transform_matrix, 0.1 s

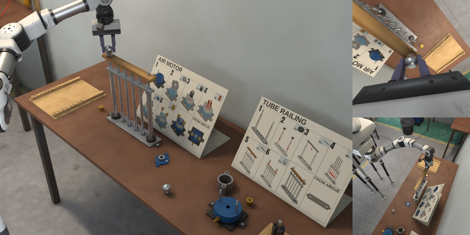R 821 153 347, 0 0 -100, -79 61 0, 31. Base. Camera -102 -1143 1117, 58 57 -58, 70 -72 0
matrix: -0.610 -0.793 0.001 0.821 -0.793 0.610 -0.003 0.153 0.002 -0.003 -1.000 0.347; gripper: 0.031
base: 0.000 0.000 0.000

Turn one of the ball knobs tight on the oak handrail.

matrix: -0.907 -0.422 0.000 0.820 -0.422 0.907 -0.004 0.152 0.002 -0.003 -1.000 0.347; gripper: 0.020
